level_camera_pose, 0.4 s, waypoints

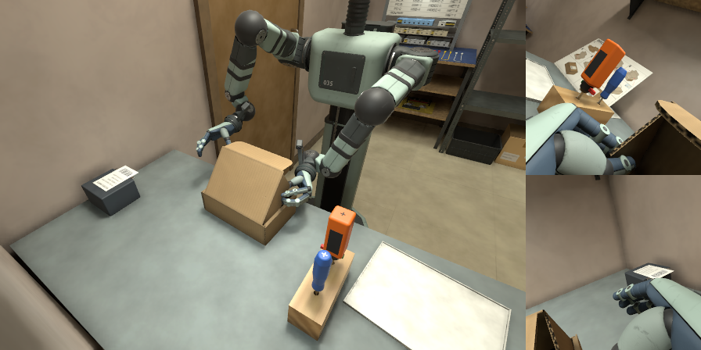R -157 441 705, 3 43 -90, -99 -9 -8, 81, tips 12 -11 103, 18 89 104, 4 90 105, -11 90 103. L 49 475 528, -84 3 -53, -54 0 84, 0, tips 13 -28 105, 17 -40 105, 2 -41 104, -10 -41 101. Base. Camera 1391, -1 61 79, 100 2 0
R461610426503543410401491492081t500500500i500500500m500500500r500500500 L512619382416503447446500584000t500500500i500500500m500500500r500500500 B500500500

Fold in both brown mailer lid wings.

R465600420538576447414509450080m500500501 L512619382415503447447500585000t499488497i500505498m502506496r500501499
